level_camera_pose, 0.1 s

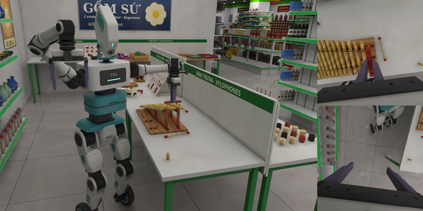R -395 292 1139, 0 100 0, 97 0 26, 128. L 109 517 1673, 0 100 0, 28 0 -96, 17. Base. Camera 739, 1 31 95, 100 -2 0
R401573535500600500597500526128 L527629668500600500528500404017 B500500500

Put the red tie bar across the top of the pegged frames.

L527630668500600500528500404000
